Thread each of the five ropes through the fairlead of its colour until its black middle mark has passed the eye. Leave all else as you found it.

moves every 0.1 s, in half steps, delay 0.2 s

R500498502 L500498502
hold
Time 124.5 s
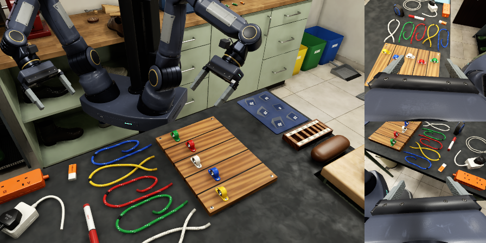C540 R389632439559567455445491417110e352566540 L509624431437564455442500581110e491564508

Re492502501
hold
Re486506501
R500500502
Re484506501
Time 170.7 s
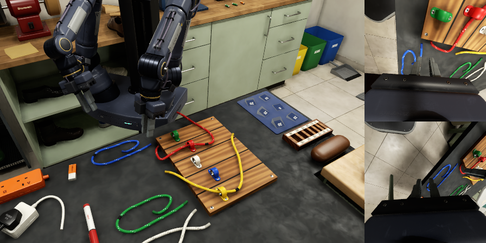C540 R411648447533591475591462482019e407566533 L460658423486596477564491423020e497565500

hold
L498500502
hold
hold
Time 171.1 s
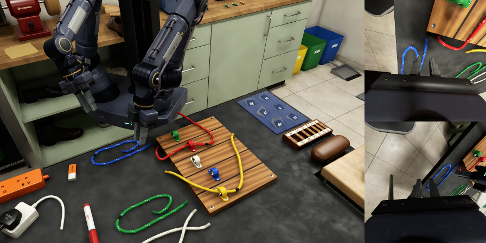C540 R412648447533591475591462482019e407566533 L455663421483595476564492424020e501567492

hold
hold
hold
L500500502
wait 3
L494510497500506500496
L489522491500510500500
L487530489500510502500
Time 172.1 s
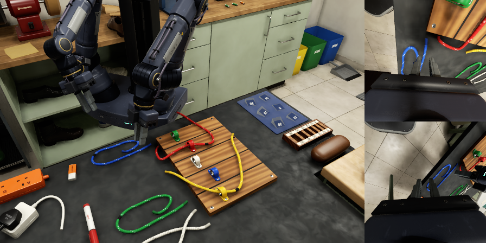C540 R411648447533591475591462482019e407566533 L455663421483595476564492424020e501567492

L491528493500508500500
L496526498
L498522502
L498512502
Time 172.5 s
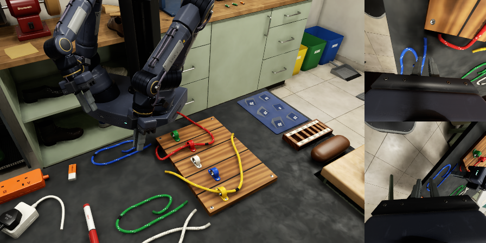C540 R412648447533591475591462482019e407566533 L453669419481595477559493420016e505570484

L500504502
L500500502
hold
hold
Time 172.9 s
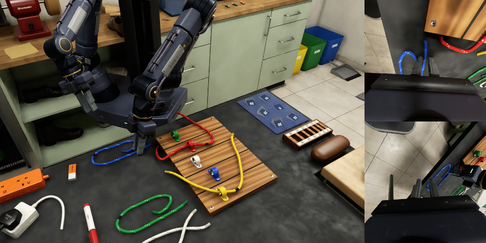C540 R411648447533591475591462482019e407566533 L453672419481595477559493419016e506571481

L498498502500500500484
hold
hold
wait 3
L502488500
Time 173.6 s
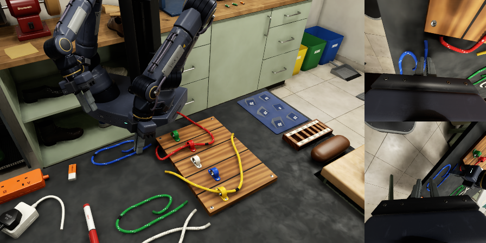C540 R411648447533591475591462482019e407566533 L453672419481595477559493419007e507571481

L504470498
L507448493
L509428489
L511418483
L516416477
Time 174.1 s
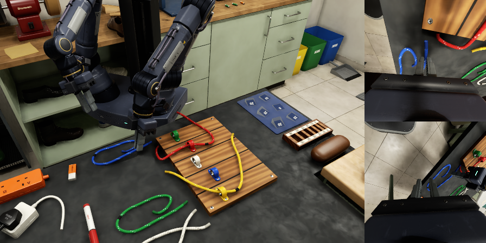C540 R412648447533591475591462482019e407566533 L454667418481596477559493420007e505569485

L529430461498502500500
L543452442496504498500
L554476427494506497500
L559490419494506495500e536526447
